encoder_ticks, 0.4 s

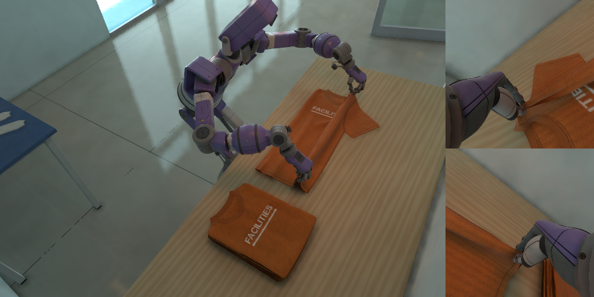R joints 107 58 -66 91 -119 67 -147, 633 -304 79, 0 0 -100, 100 1 0, 0, tips 15 36 125, 22 51 126, 4 52 127, -12 47 122. L joints 103 58 -62 92 60 -69 32, 630 308 79, 0 0 -100, -100 0 0, 1, tips 14 -35 125, 21 -51 126, 4 -52 127, -13 -48 122. Torso joints 314. Base. Camera 899 -1063 1134, -44 50 -74, 82 57 -10
3260,2703,1292,3086,699,2814,375,0,15,36,125,22,51,126,4,52,127,-12,47,122,3221,2703,1348,3094,2731,1262,2415,1,14,-35,125,21,-51,126,4,-52,127,-13,-48,122,314,0,0,2048

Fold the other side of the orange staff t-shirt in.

3278,2740,1308,3151,718,2856,394,0,21,80,101,18,25,112,5,37,118,-12,47,121,3235,2740,1367,3158,2752,1219,2434,1,20,-78,101,19,-28,114,5,-36,118,-13,-47,121,314,0,0,2048
